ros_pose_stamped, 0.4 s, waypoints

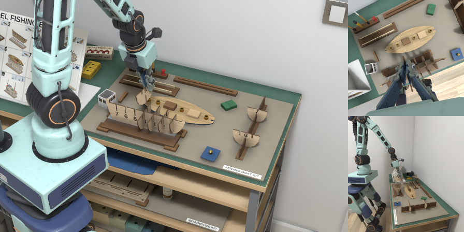R 411 25 976, 29 2 -96, 13 -99 2, 3. Camera -630 -931 2017, 60 49 -64, 64 -77 0
pose: {position: {x: 0.4111, y: 0.0249, z: 0.9764}, orientation: {x: -0.987, y: -0.068, z: -0.145, w: 0.002}}
gripper: {position: 0.0031}

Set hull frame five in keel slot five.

pose: {position: {x: 0.3809, y: 0.0496, z: 0.9586}, orientation: {x: -0.979, y: -0.144, z: -0.141, w: 0.019}}
gripper: {position: 0.0000}
